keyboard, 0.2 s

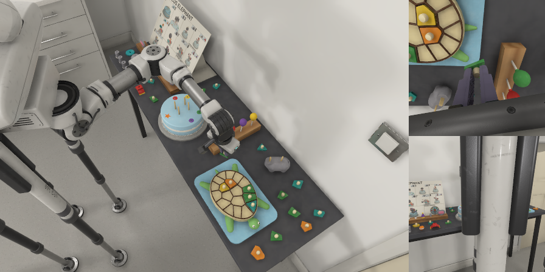R 79 919 556, 12 98 13, -74 0 68, 11. Base. Camera 1828, 0 83 56, 100 0 0

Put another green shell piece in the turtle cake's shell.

> a4 f32 s31 q1 x11
